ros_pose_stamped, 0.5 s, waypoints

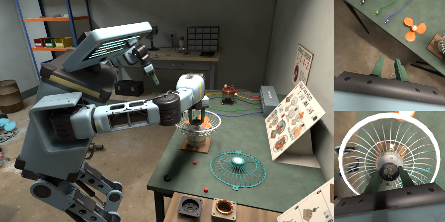R 571 14 943, 2 0 -100, 100 1 2, 49. L 406 375 1043, 42 0 -91, 0 -100 0, 30. Base. Camera 328 -951 1467, 9 90 -43, 99 -12 -4
right_pose: {position: {x: 0.5712, y: 0.0145, z: 0.9431}, orientation: {x: 0.704, y: 0.710, z: 0.006, w: 0.006}}
right_gripper: {position: 0.0489}
left_pose: {position: {x: 0.4062, y: 0.3751, z: 1.0431}, orientation: {x: -0.976, y: -0.001, z: -0.216, w: 0.002}}
left_gripper: {position: 0.0301}
base: {forward: 0.0000, left: 0.0000, turn_left: 0.000}

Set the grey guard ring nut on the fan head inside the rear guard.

right_pose: {position: {x: 0.5713, y: 0.0154, z: 0.9309}, orientation: {x: 0.704, y: 0.710, z: 0.006, w: 0.006}}
right_gripper: {position: 0.0389}
left_pose: {position: {x: 0.4061, y: 0.3750, z: 1.0431}, orientation: {x: -0.976, y: 0.000, z: -0.217, w: 0.003}}
